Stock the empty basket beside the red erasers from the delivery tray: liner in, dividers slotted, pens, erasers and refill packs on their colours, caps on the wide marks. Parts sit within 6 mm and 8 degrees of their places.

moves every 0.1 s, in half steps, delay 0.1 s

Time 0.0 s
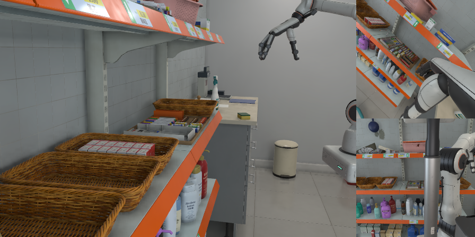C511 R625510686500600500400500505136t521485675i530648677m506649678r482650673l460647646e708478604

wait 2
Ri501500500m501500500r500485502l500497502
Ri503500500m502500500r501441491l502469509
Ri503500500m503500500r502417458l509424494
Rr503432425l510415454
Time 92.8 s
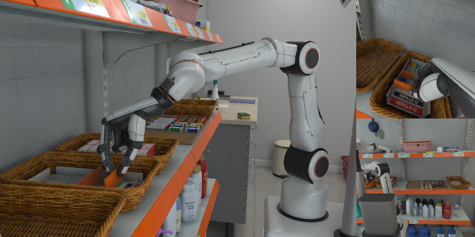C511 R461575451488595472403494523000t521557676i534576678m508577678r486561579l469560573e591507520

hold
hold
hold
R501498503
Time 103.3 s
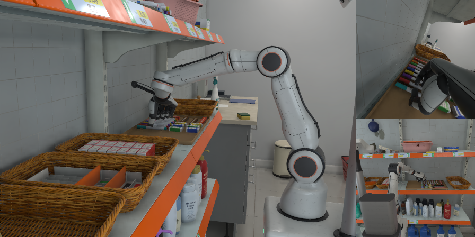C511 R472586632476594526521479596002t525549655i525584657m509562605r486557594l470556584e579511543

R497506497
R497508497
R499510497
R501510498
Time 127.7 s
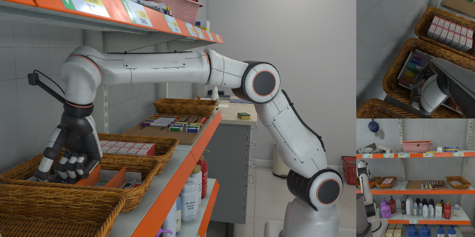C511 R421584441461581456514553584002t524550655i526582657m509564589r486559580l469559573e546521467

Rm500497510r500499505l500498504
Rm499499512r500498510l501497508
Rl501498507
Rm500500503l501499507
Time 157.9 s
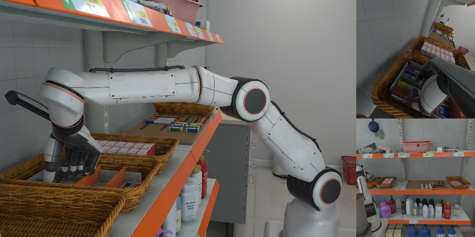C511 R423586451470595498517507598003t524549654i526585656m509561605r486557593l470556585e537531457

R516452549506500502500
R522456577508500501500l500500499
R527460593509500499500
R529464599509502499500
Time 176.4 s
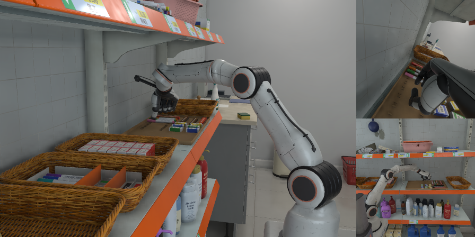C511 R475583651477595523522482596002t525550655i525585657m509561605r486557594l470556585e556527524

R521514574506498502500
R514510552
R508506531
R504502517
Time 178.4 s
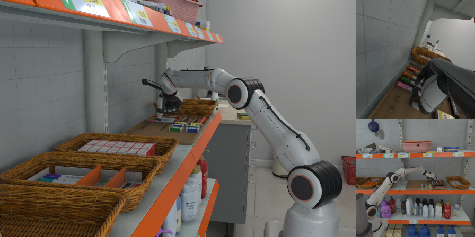C511 R479587668476594526521479596002t525550655i525585657m509561605r486557594l470556585e555537536

R503508497
R501508496
R501508496
R501508496
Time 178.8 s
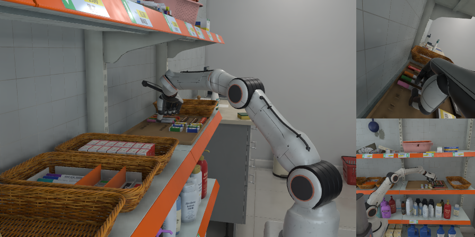C511 R479589668476594526521479596002t525550655i525585657m509561605r486557594l470556585e555537535

R501508498
R503508499
R503508499
R501504496
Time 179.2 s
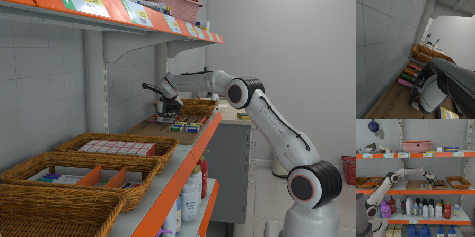C511 R479591668476594526521479596002t525550655i525585657m509561605r486557594l470556585e555537535

R501500496
hold
Rt500502500i500498500
Rt500504500i501495500
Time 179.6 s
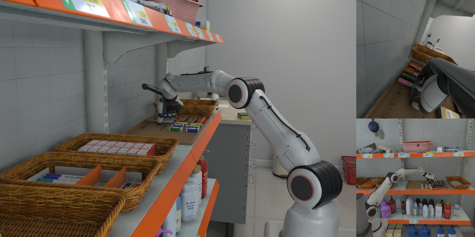C511 R479592667476594526521479596002t525550655i525585657m509561605r486557594l470556585e555537535

Rt500504500
Rt500504500i500499500
Rt500499500i500499499
Rt500501498i500496498m500500498r500500498l500500498
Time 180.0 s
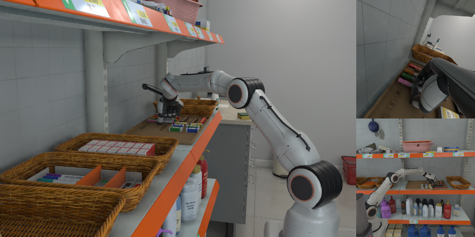C511 R479592668476594526521479596000t525553655i526582657m509562605r486557594l470556585e555537535

Rt500502498i501494498m500499495r500500496l501500496
Rt500503498i501495498r500500496
Rm500500495r500500496l501501496
Rm500500495r500500496l501501496
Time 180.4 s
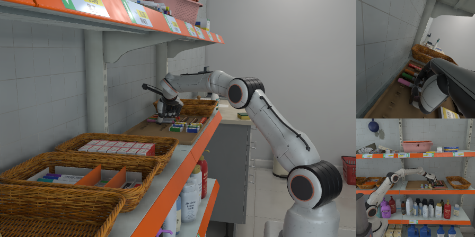C511 R479592668476594526521479596000t525553654i526581657m509561601r486557590l470556581e555537535

Rt500503499r500500496
Rt500501500i500498499m500500496r500501496l500500497
Rm500502498l499501498
Rt500502499r499502499l500501499
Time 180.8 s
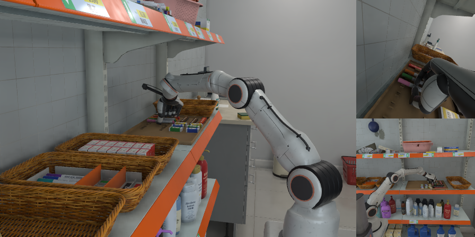C511 R479592668476594526521479596000t525553654i526581657m509561595r486557585l470557577e555537535

Ri500497498r499502499
Ri501496498m500500499
Rr500501498l500500499
R501496496t501503499m500500498r500501498
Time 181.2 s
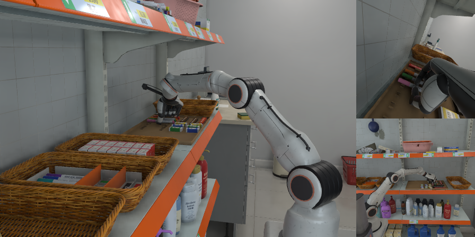C511 R479592668476594526521479596000t525553654i526581657m509563594r486559584l470558576e555537535

R500482494m500501498r500501498l500501498
R499464491t500502499
R494456466i500497499l501500500
R487462433499502497500t500502499i500498499m500499502r500500501l501499501
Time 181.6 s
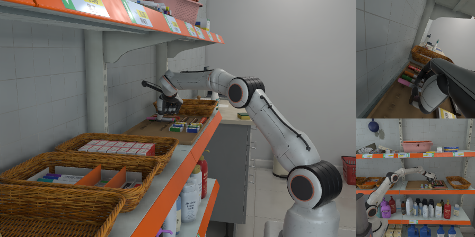C511 R479587666476594526521479596000t525552655i526581657m509564592r486560582l469559574e555536535

R480468407500502496500m500499503r500499502l501499502
R475472396500500494500
R476478395500500494500t501503499i501497499r500500501
R474478392500500494500i501496498m500500499r500501499l500500499
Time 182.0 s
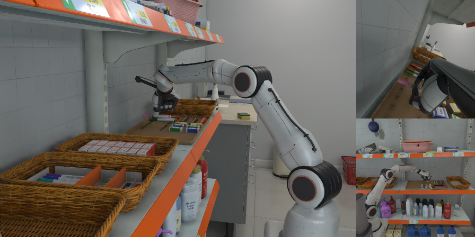C511 R474581647478594527521478595000t524552655i526581657m509562595r486559584l470558576e557526523

R477480391t501504498m500501498r500501498l500501498
R477482391500500496500m500501497r499501497
R477482391500500496500m500501497r499501497l500501498
R475482390500498496500m500500497
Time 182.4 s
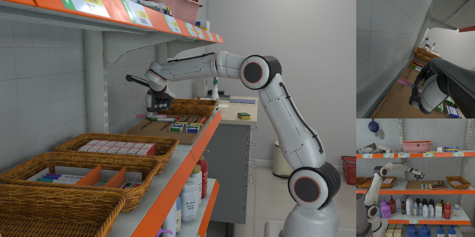C511 R469577624481594528521476595000t525552655i526581657m510563592r486560582l469559574e560518510

R476482393501498496500
R478484393501498496500
R477484391501498496500
R478484393
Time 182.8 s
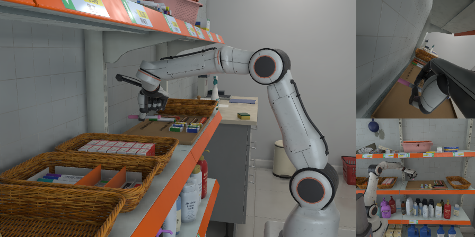C511 R464574601482594530519473594000t525552655i526581657m510563590r485560580l469559573e564513500

R478484393501498498500
R476486393503498499500
R476486395503498499500
R474486394502498501500
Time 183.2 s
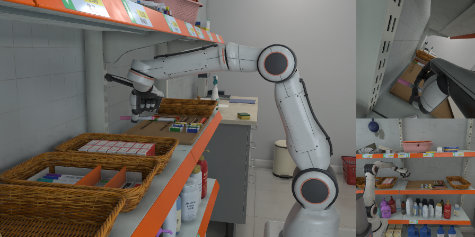C511 R459570578483593533518470594000t525552655i526581657m510563590r485560580l469559573e567511492

R473484391502498501500
R471486395503498499500
R470486397503500499500
R469488394502500501500
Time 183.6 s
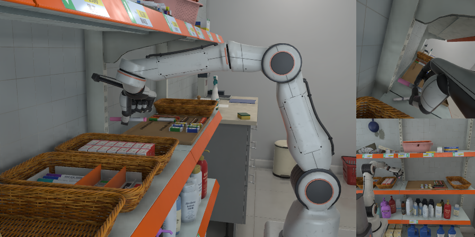C511 R453567555482591536517467593000t525552655i526581657m510563590r485560580l469559573e567510486

R469488394504498501500
R469490396504498501500
R467490396502498501500
R467494396502498501500
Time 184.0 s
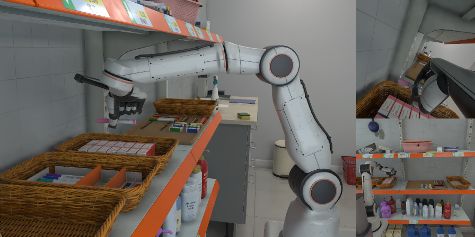C511 R446564532481590540517463591000t525552655i526581657m510563590r485560580l469559573e562512480

R467496394504498501500
R469500396504498501500
R468506398504498501500
R467512396504498500500
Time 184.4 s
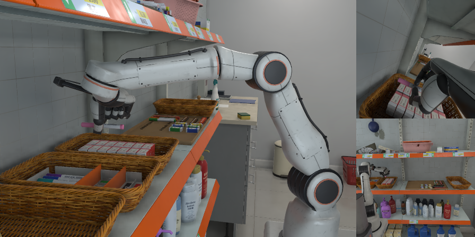C511 R439564510479588543517460590000t525552655i526581657m510563590r485560580l469559573e555515474

R466520397504500500500
R467530400504500500500
R470542410506498500500
R475550420
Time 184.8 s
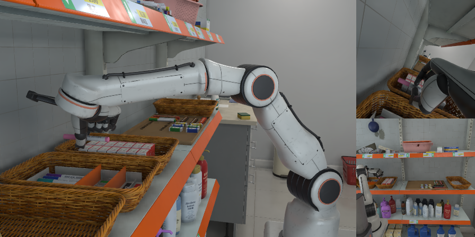C511 R432569488479586547516456588000t525552655i526581657m510563590r485560580l469559573e544523464

R480546439502498501500
R486536458503500499500
R492524476
R497516486i500497499m500501499r500501499l501500499
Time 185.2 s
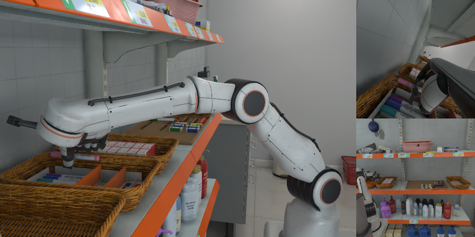C511 R428578476480585549516453587000t525552655i526581657m510563590r485560580l469559573e537532456

R500504496m500501500
R501500498500498500500t500503498i500498499m500500501r500501500l501500500
R502498501t500502499m500499503r500499503l501499502
Rm500499505r500498504l501499504
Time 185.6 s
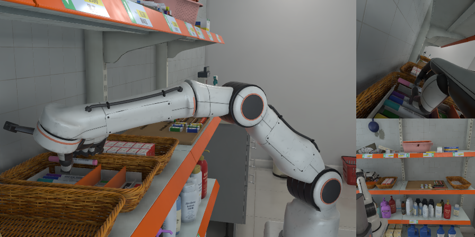C511 R427579475480584549515453587000t525552654i526581657m510564590r486561580l469559573e535534455

Rr500498504l501499504
Rm500499504
hold
hold
hold
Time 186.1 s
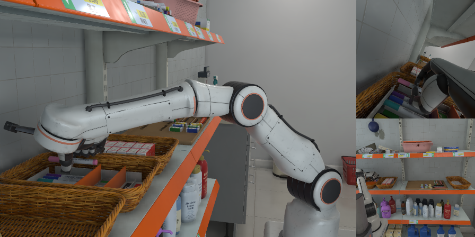C511 R427579475480585549515453587000t525552654i526581657m510562596r486559585l469558577e535533455

hold
R505498504
R504498506
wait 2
R505506504499502502500
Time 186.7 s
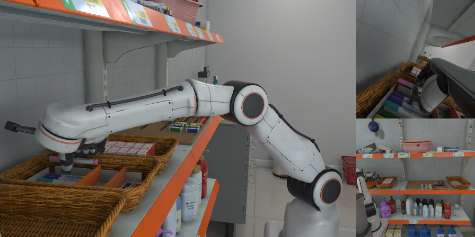C511 R427579475480585549515453587000t525552654i526581657m510562596r486559585l469558577e536533456

R507512505
R505514504
R503510503
R504504501
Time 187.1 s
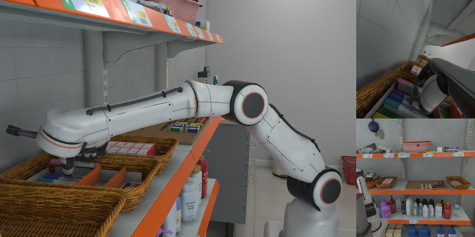C511 R428582476479584549516453587000t525552654i526581657m510562596r486559585l469558577e536533456

R504500501i500499500r500500501l500499501
Rt500501500l500500501
Rt500499500i500501500r500500499l500501500
Rt500498500r500500499l500501499
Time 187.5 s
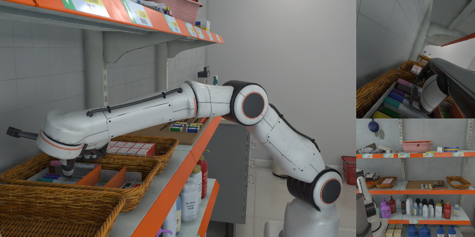C511 R428582476479584549516453587000t524552655i526581657m510562596r486559586l469557578e536533456

Rt500498500i500502500
Rt500498500i499503500m500500501r500500501l501499501
Rt500498500
Rt500499500
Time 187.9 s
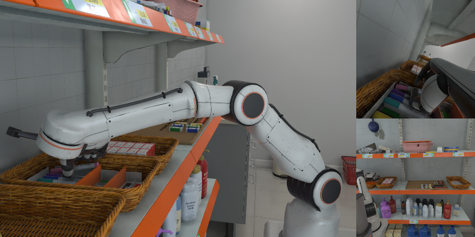C511 R428582476479584549516453587002t524550655i525583657m510562597r486559585l469558578e536533456

Ri500502500
hold
hold
hold
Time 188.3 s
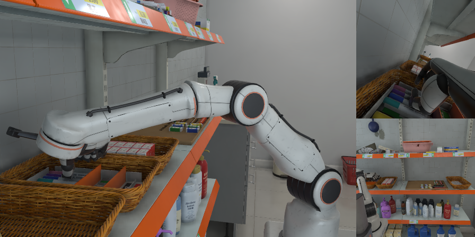C511 R428582476479584549516453587003t524549655i525585657m510562597r486559586l469557578e536533456

hold
hold
hold
hold
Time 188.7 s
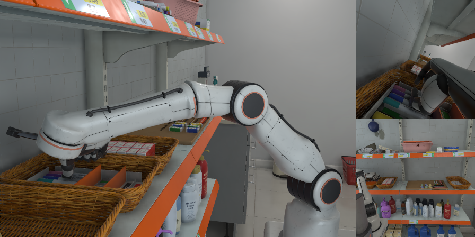C511 R428582476479584549516453587003t524549655i525585657m510562597r486559586l469557578e536533456

Ri499500500
hold
Ri500499500
hold
